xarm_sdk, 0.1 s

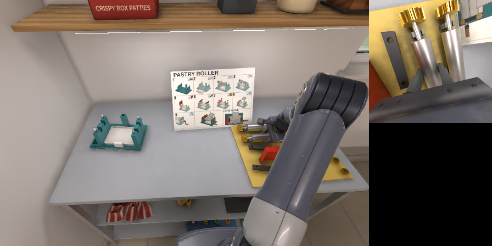R 563 -275 40, 34 2 -94, 94 5 34, 39. Base. Head -3 46. Camera 22 148 718, 69 -3 -72, -5 -100 0
arm.set_servo_cartesian([562.9, -274.8, 39.6, 160.1, -0.3, 93.0])
arm.set_gripper_position(303)
base.move(0.0, 0.0, 0.0)
head.move(-2.7, 46.0)

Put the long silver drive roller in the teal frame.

arm.set_servo_cartesian([563.1, -274.2, 53.5, 160.0, -0.3, 92.9])
arm.set_gripper_position(226)
base.move(0.0, 0.1, 0.0)
